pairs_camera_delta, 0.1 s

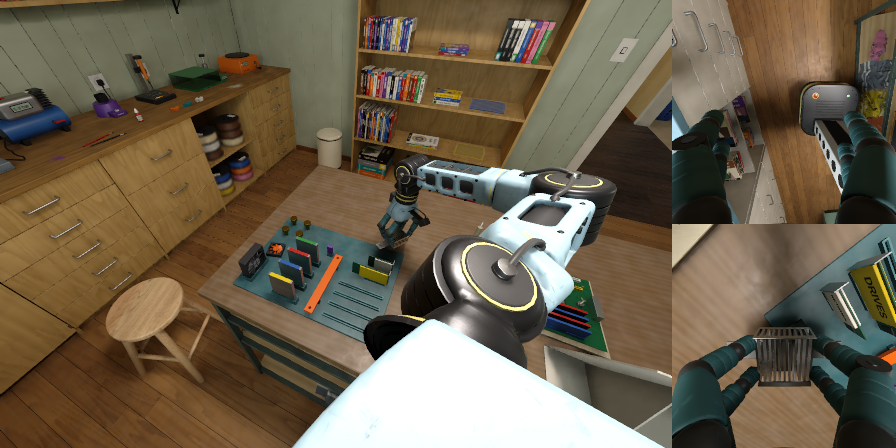R 185 29 775, -1 72 69, -87 34 -36, 50, tips 19 -32 130, 19 34 131, -19 33 131, -19 -32 131. L -409 470 132, 0 72 70, 58 -57 59, 112, tips 19 66 131, 19 -66 131, -19 -66 131, -19 66 131. Base. Head -55 44. Camera 661, 0 -72 -70

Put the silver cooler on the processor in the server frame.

R: position x=+82 y=+11 z=-10 rotation rx=+0.0 ry=+9.0 rz=+8.0 grip=-15 thumb thumb_x=+0 thumb_y=+20 thumb_z=-5 index index_x=+0 index_y=-34 index_z=-11 middle middle_x=+0 middle_y=-34 middle_z=-11 ring ring_x=+0 ring_y=+33 ring_z=-11 | L: position x=+0 y=+0 z=+0 | base forward=+0 left=+0 turn_left=+0.0
